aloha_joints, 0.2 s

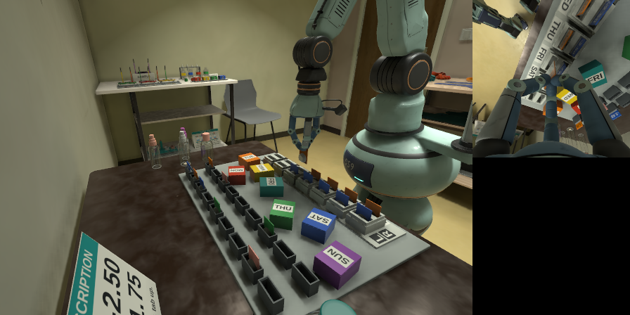R joints -8 6 139 -2 28 -3, 293 45 122, 0 0 -100, 97 23 0, 0, tips 0 -9 146, 6 4 146, -6 4 146. Torso joints 287. Base. Camera 607 656 376, -17 -90 -40, -98 19 -3
[-0.145, 0.106, 2.426, -0.037, 0.483, -0.059, 0.00, 0.000, -0.009, 0.146, 0.006, 0.004, 0.146, -0.006, 0.004, 0.146, 0.287, 0.000, 0.000, 0.000]

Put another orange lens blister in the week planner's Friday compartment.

[-0.148, 0.154, 2.435, -0.058, 0.420, -0.017, 0.00, 0.000, 0.001, 0.141, -0.005, -0.003, 0.139, 0.005, -0.004, 0.139, 0.287, 0.000, 0.000, 0.000]
